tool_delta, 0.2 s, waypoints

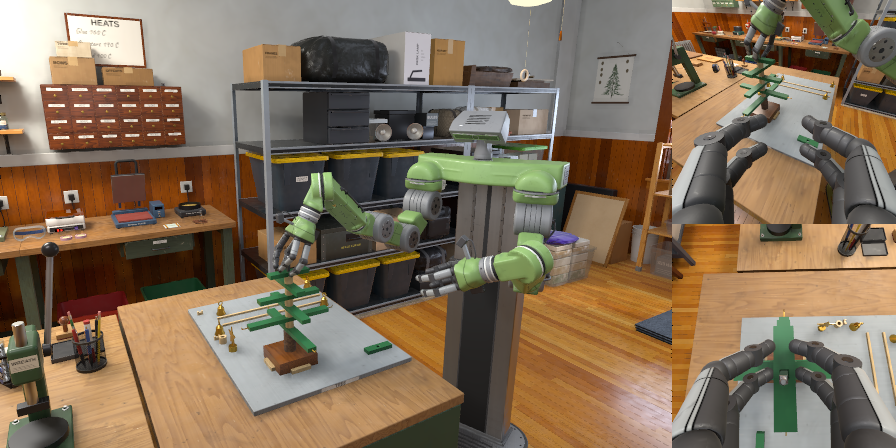R -145 443 1209, -43 87 -26, -52 0 86, 14, tips 18 -17 145, 18 13 145, -18 20 146, -18 -20 146. L 229 428 1072, -75 39 54, 58 0 81, 38, tips 18 27 147, 18 -27 147, -18 -27 147, -18 27 147. Base. Camera 749, 0 25 97, 100 0 0

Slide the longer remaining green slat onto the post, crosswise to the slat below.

R500500500500500500522t500490501i500513502m500508500r500492500 L500500500500500500501t500500500i500500500m500500500r500499500 B500500500
